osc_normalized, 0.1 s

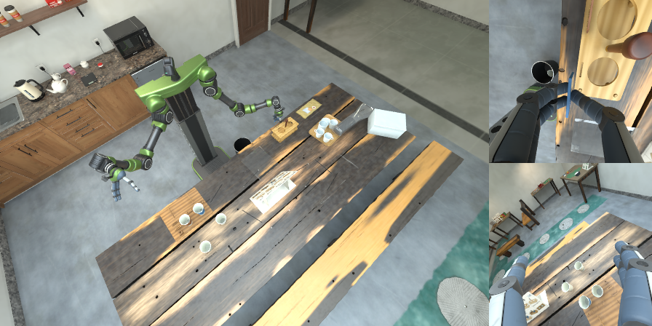R 579 -654 826, 84 -20 -51, -42 -83 -37, 126, tips 0 -75 146, 12 74 147, -12 74 147. L 430 677 210, -13 -1 -99, 99 1 -13, 0, tips 0 7 144, 12 -8 146, -12 -8 146. Base. Camera 1309 -339 1850, -39 25 -89, 64 77 -6

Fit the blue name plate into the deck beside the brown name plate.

[-0.002, 0.001, 0.001, 0.000, 0.000, 0.000, -1.00, 0.000, 0.000, 0.000, 0.000, 0.000, 0.000, 0.000, 0.000, 0.000, 0.000, 0.000, 0.000, 0.000, 0.000, 0.000, 1.00, 0.000, 0.000, 0.000, 0.000, 0.000, 0.000, 0.000, 0.000, 0.000, -0.003, 0.041, -0.002]
